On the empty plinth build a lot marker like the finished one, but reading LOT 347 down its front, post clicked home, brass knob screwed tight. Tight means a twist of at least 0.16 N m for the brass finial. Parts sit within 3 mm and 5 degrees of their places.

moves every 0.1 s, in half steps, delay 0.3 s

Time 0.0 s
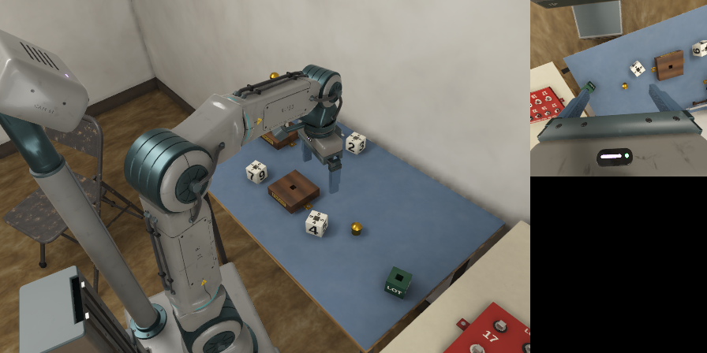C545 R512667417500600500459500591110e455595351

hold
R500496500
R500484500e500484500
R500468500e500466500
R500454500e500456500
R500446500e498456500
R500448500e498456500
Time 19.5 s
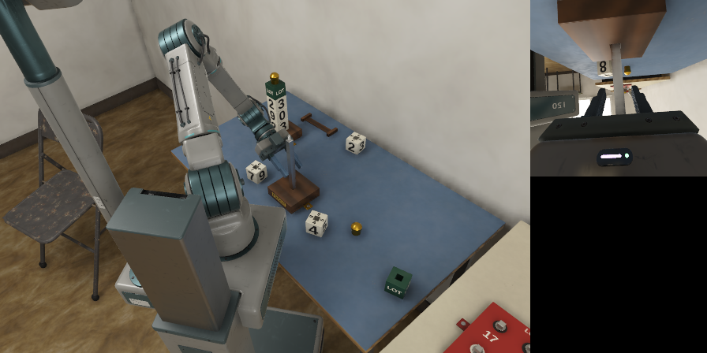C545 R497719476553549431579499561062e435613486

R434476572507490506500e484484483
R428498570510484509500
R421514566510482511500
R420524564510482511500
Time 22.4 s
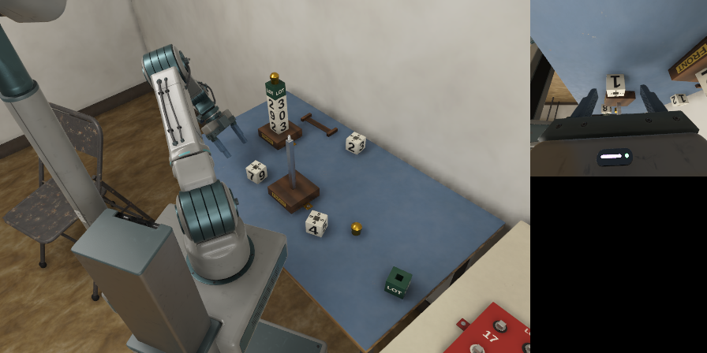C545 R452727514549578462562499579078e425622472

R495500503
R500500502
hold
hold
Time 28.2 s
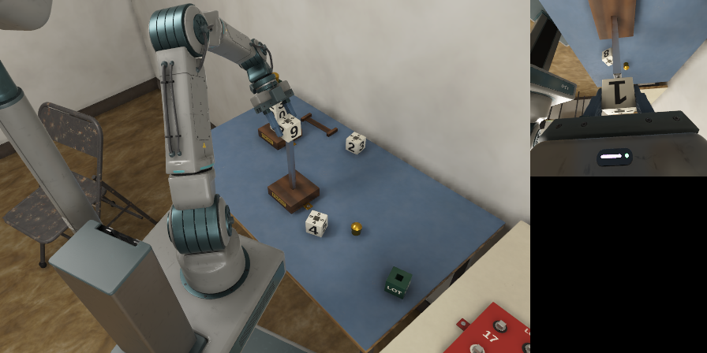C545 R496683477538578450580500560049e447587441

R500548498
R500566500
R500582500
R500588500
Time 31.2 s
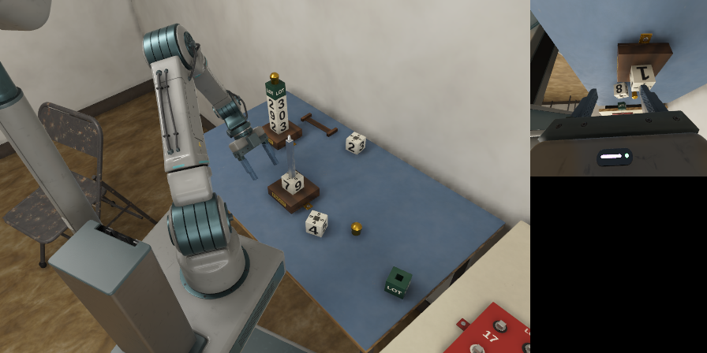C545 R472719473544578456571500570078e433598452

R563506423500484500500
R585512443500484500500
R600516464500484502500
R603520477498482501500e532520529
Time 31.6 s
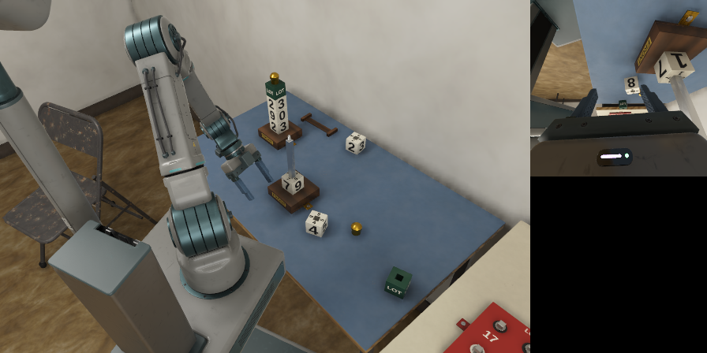C545 R475719453549578462561500579078e431592445

R588524486500484500500e525530533
R567526490500488498500
R541520494500492498500
R521516497500496500500
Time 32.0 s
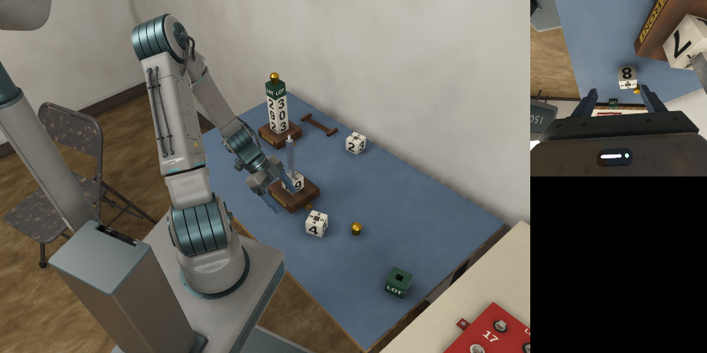C545 R496723446553579468551501586078e437596450

R509508498500498500500
R504504501
hold
R500500500
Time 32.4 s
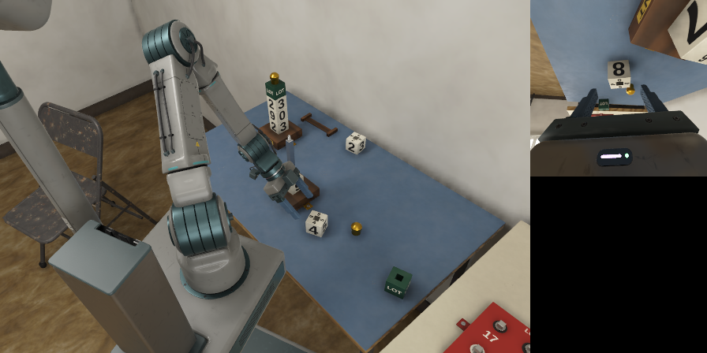C545 R503726445555578471547500588078e437600454

hold
hold
hold
R512526493
R524552488e483568549
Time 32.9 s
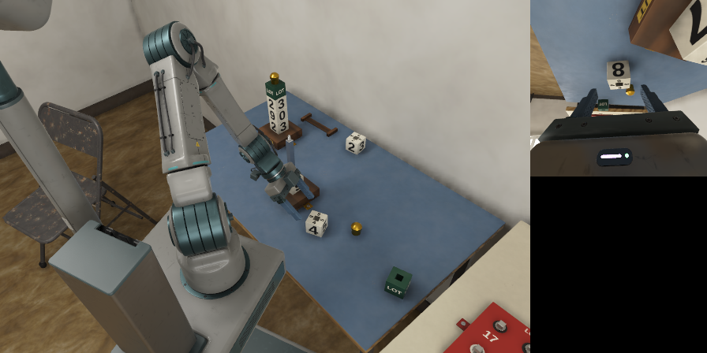C545 R504727445555578471547500588078e437601454

R533568484e478596562
R533568484502500500500e481600557
R527556484
R519538490502500500460
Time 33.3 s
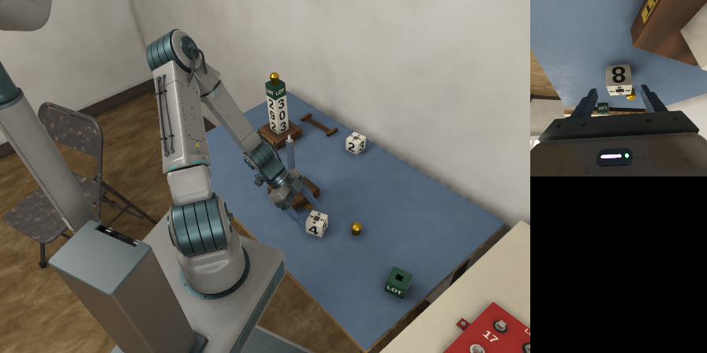C545 R508736443555578471547500588078e434613463

R509518496500500500460
R502504499500500500460
R498500501500500500490
R500498500500500500490
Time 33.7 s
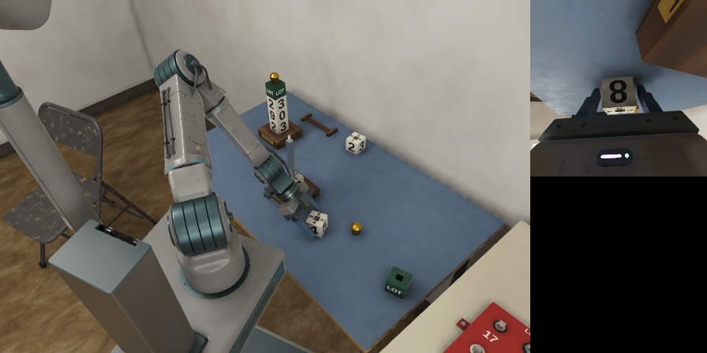C545 R512744441555579471547499588052e433625469

R500498500500500500490
hold
hold
hold
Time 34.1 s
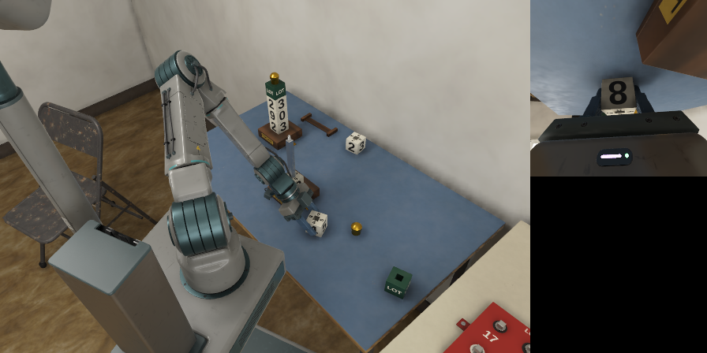C545 R512744441555579471547500588049e433625469

R500480500
R500456500
R497426503500506500500
R496404507500510498500
R495392513500514500500
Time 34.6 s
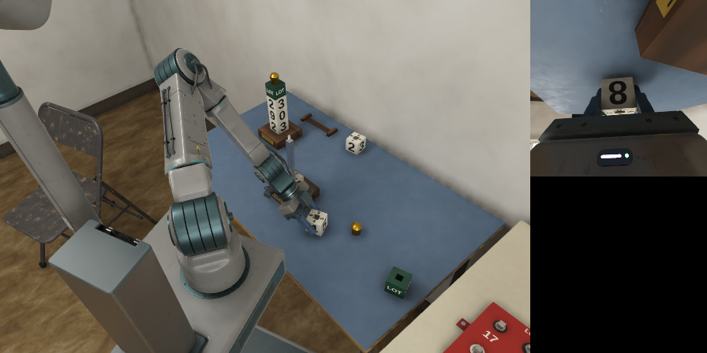C545 R512740441555579471547500588049e434620467

R492390514500516500500
R493392521500516500500e536400402
R490392522498516500500
R490392524498516500500
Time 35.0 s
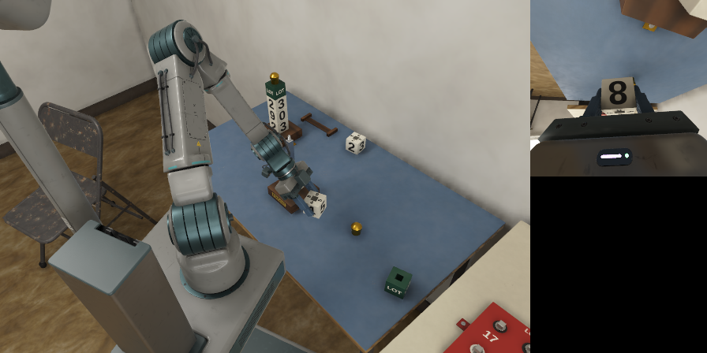C545 R511719443552579467555499584049e442595450

R490394524500516500500
R489396528500516498500
R487400534499516498500
R481412549498516500500
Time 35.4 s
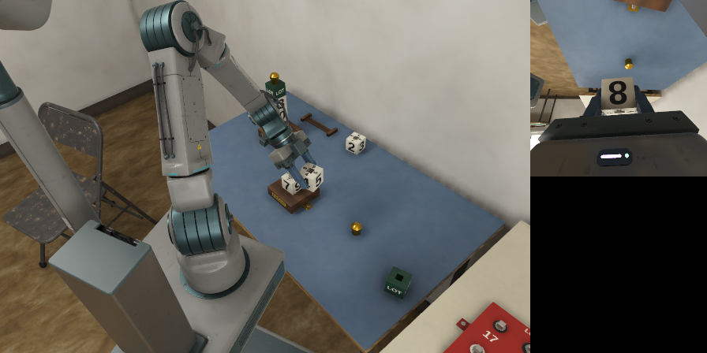C545 R509696448547579461564499577049e446580431

R475430564500516500500
R468460583500516500500
R463488594498514500500
R467504587498512500500
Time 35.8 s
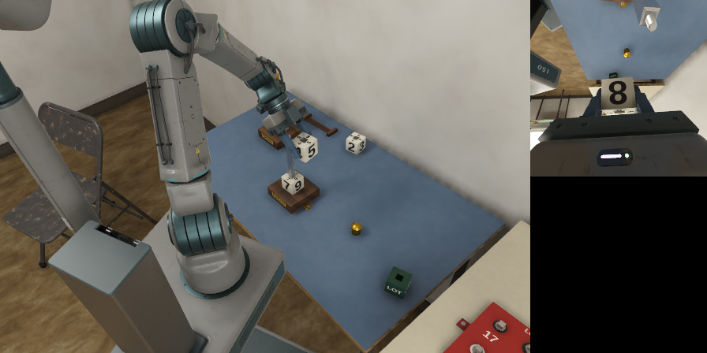C545 R505679455543579456572499570049e446576424

R474508568500510500500
R486508540502508499500
R493510521
R496506509500502500500
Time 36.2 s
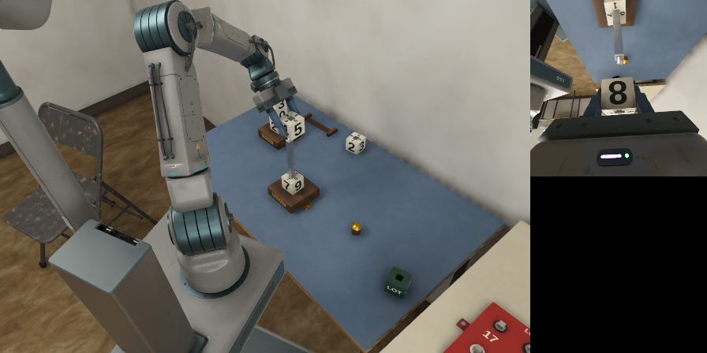C545 R497676474538578451579500562049e443584436

R499502504
R500502500
hold
hold
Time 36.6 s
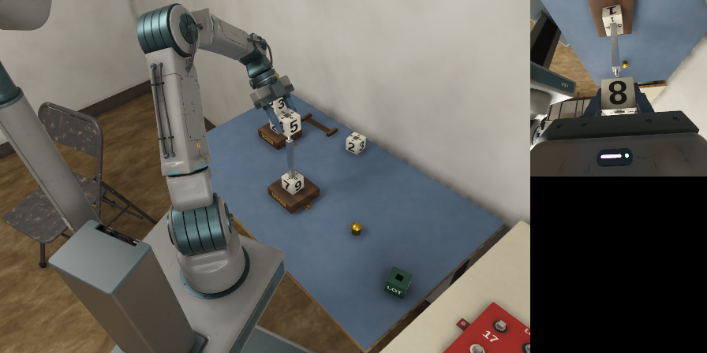C545 R496677477538578451580499560049e442585439

hold
R500514498
R499528496501498502500
R499532496
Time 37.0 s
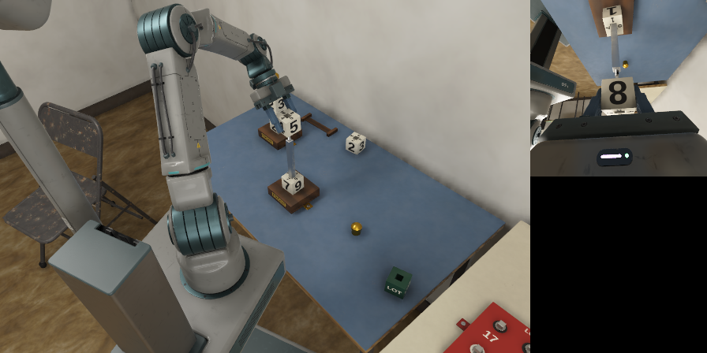C545 R496678477538578451580499560049e442586439

R500528498
R500526500
R500528502
R500538500
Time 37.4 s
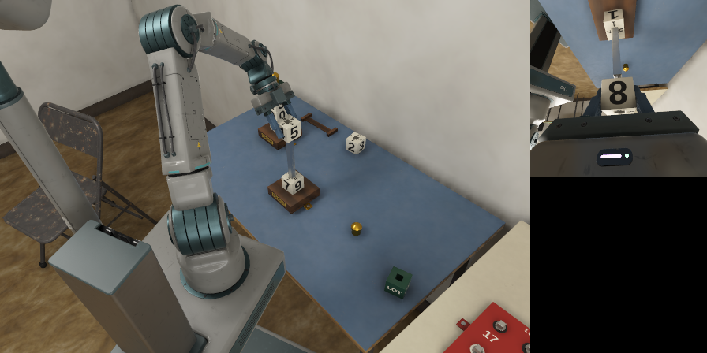C545 R496684477537579451580500561049e442587441

R500554500
R500574500
R500590500
R500598500
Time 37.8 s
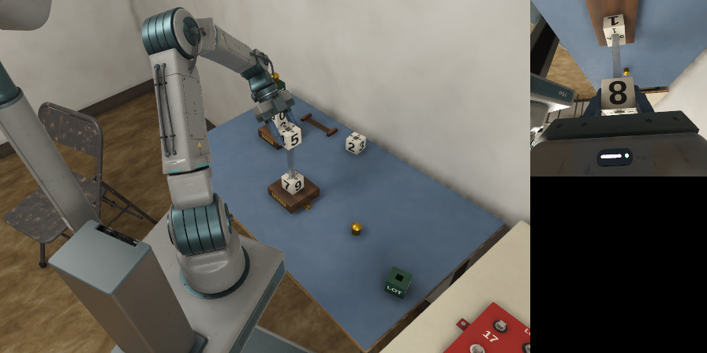C545 R496692477537579451580500560049e442591445

R500596500
R500590498e507552543
R500578498e509548535
R500550500
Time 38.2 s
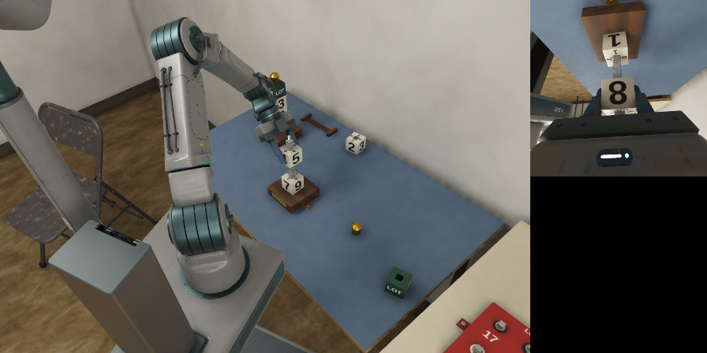C545 R496712477537579451580500561049e442601456

R500522500500500500523
hold
hold
hold
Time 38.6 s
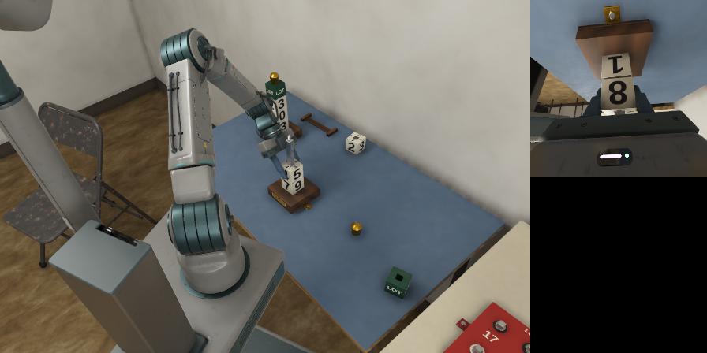C545 R496723477537579451580500561052e443608461

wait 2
R493484511500500500506
R484462523
R472436538500498500500
R468416545500492500500
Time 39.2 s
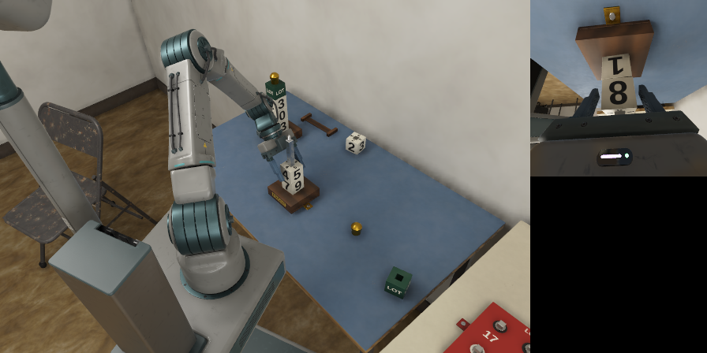C545 R496723477537579451580500560072e443609461

R476400543500480500500
R492390531500468500500
R509386523500462500500
R518386519500460500500
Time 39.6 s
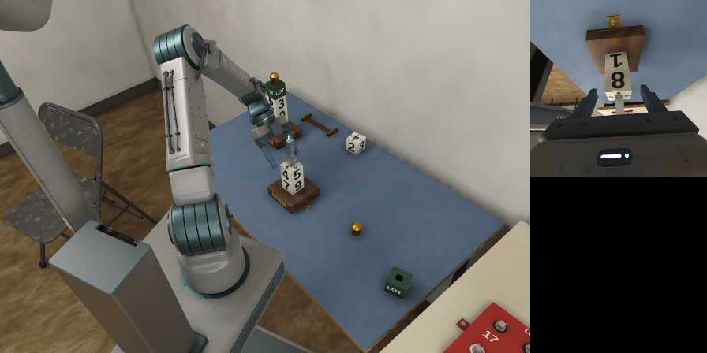C545 R491711484538579452578500562078e440603457

R528390520498462500500
R540394523499462498500
R558406530500460498500
R577424538500460500500
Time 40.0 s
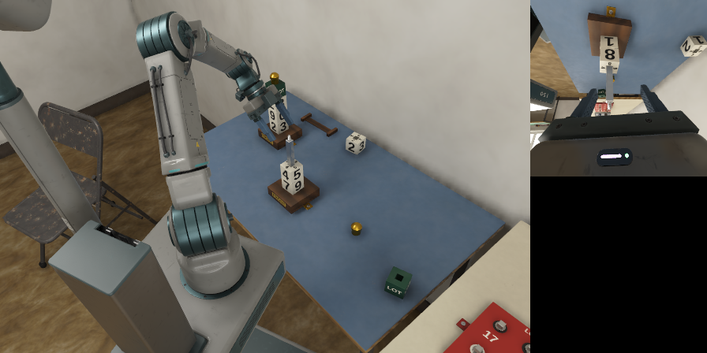C545 R491688490549579464560500580078e438590444

R594452545500462500500
R602476551500462500500
R606494552500460500500
R606504552500460498500
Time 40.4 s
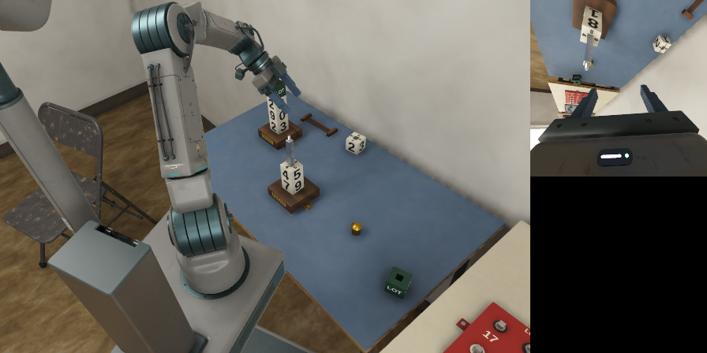C545 R505666497558579481531500595078e445582434

R602524551500460498500
R593548549500460500500
R574574540500460500500
R556596531502460500500
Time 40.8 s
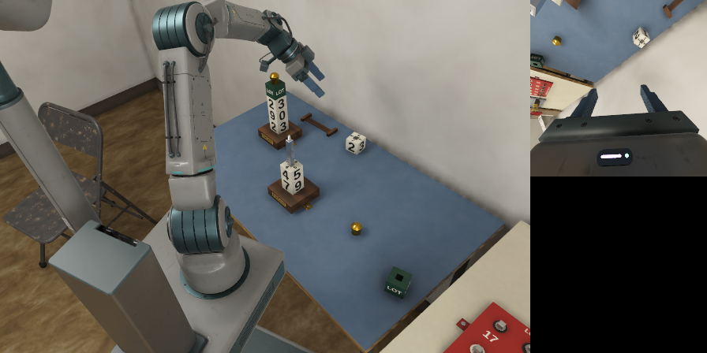C545 R525665507561579496507500600078e452585437

R537608524502460500500
R526616519502460500500
R516618517500460500500
R511620513500460502500
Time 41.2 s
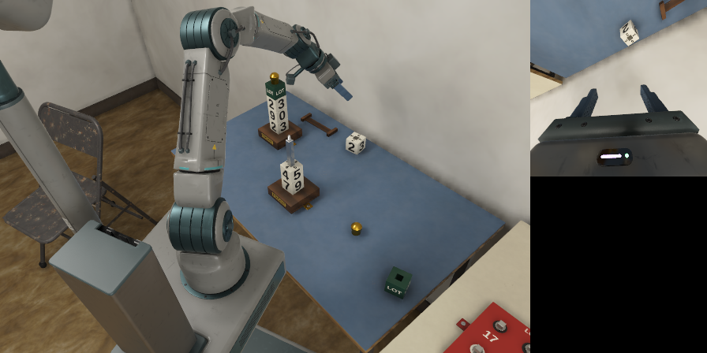C545 R541678515560579513478500598078e462591444

R507620512500460502500
R507616512502462500500
R505600512502468500500
R504578509500474500500
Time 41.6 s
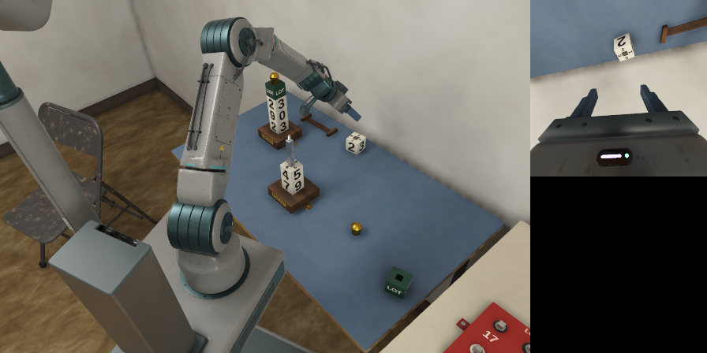C545 R546705520553579532448501585078e472603453

R505548505500482500500
R503528505501490502500
R501512504501494502500
R502504500500498500500
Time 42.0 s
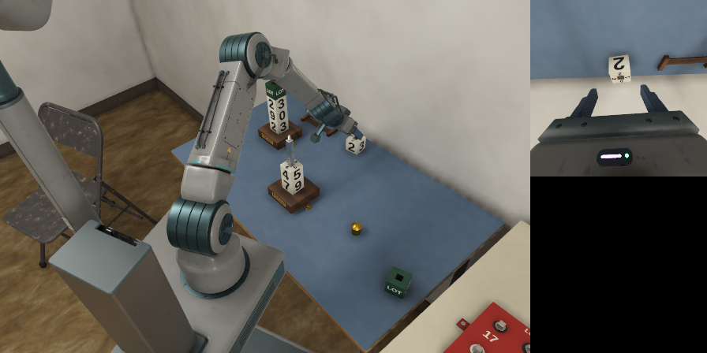C545 R547723522545579542432501573078e477612458

hold
hold
hold
hold
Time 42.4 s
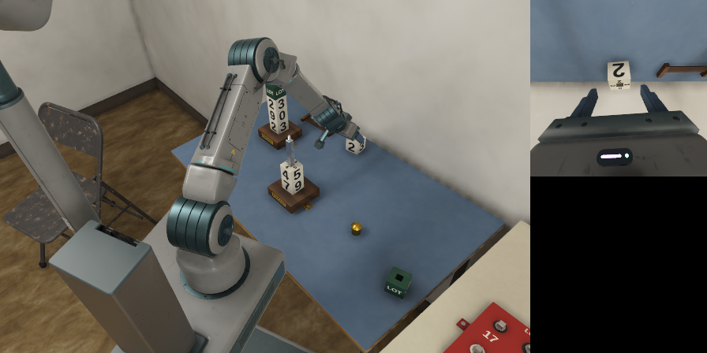C545 R548727523543579545428500569078e479615458

R500500500
R505514505
R513538514e505540522
R521560522e511562530
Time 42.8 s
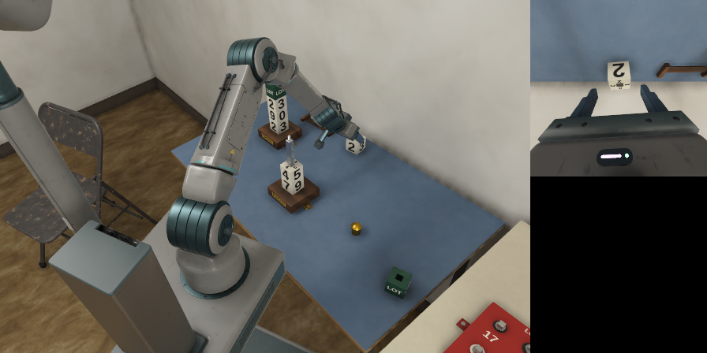C545 R548727523543579544428500569078e479615458

R526572529502498499500e517574529
R524566527e521570522
R518548519e515552514
R510524511502500500460
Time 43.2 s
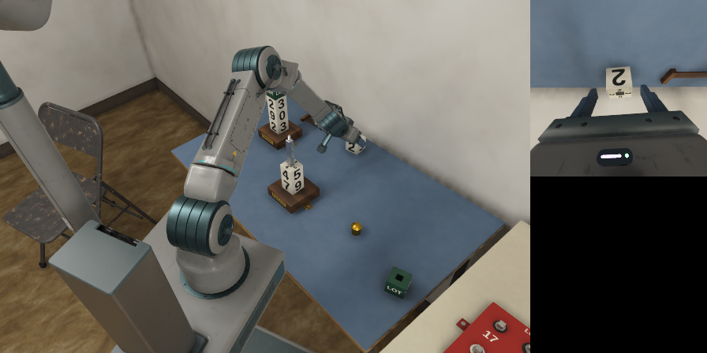C545 R551736526543579544428500569078e481622462

R503508503500500500460
R502500500500500500460
R500498500500500500490
R500498500500500500490
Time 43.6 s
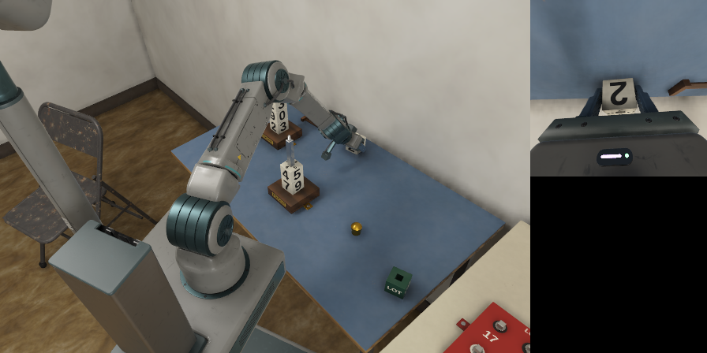C545 R554744530543578546428499569049e485633465

R500498500500500500490
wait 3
R500480500
R500458500500502500500
R497432495500512500500
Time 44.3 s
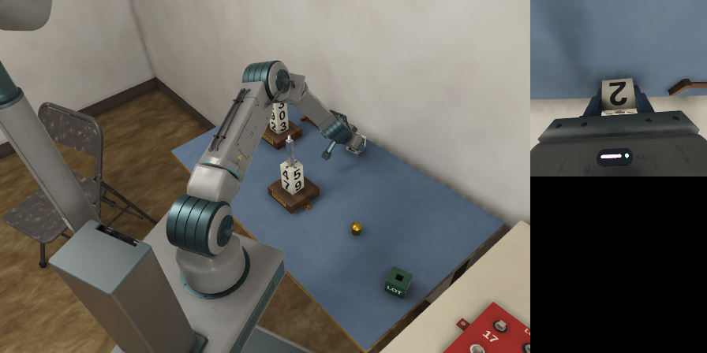C545 R554744530543578545428499569049e485633465

R493420488500524500500
R486414484500532500500
R482418481500536500500
R481420479500538500500
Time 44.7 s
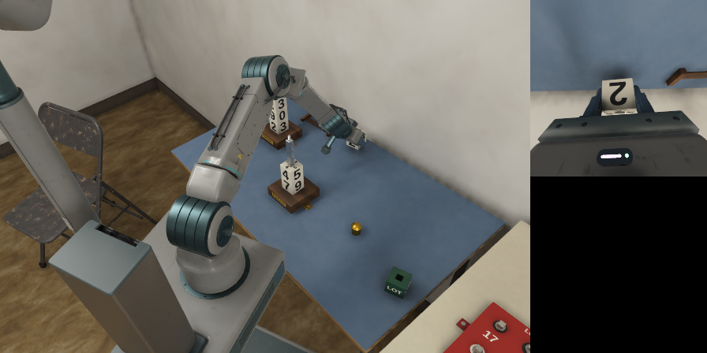C545 R554734529545578543432499573049e483623462

R479420478500538500500
R477420476500538500500
R477422476500538500500e461456482
R476424473500538500500
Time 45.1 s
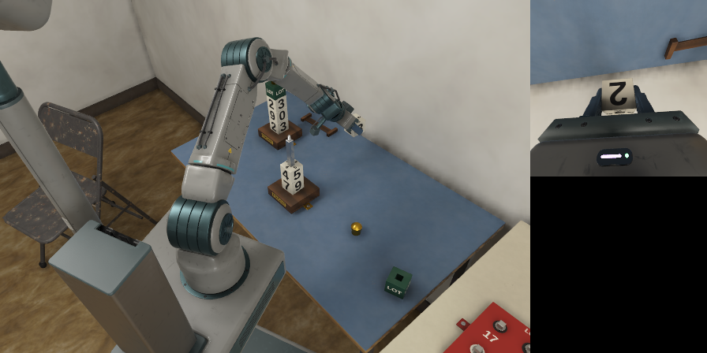C545 R550717525555578530453499588049e472611459

R474424473500538500500
R472424472500538500500
R470424472500538500500
R467426469498538500500
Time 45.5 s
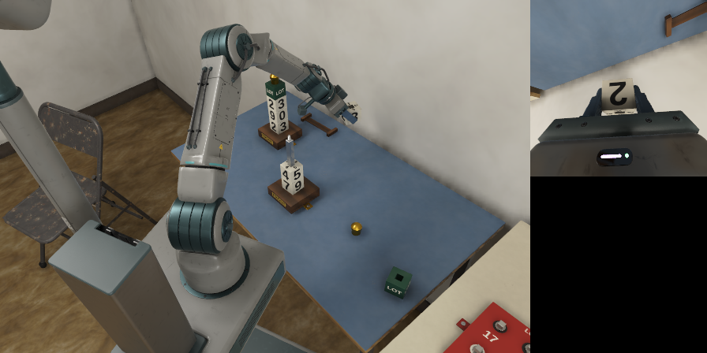C545 R545701519561578515479498598049e463603455

R463430466498538501500
R456438462500538500500
R451448456500538500500
R442466452500538500500
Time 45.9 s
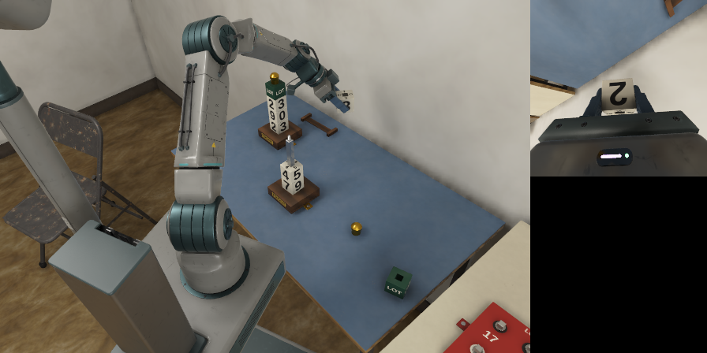C545 R538685513562578497506499600049e457596451

R435484448500538500500
R431496445500538500500
R432500443500536502500
R432500443500538502500e478486482
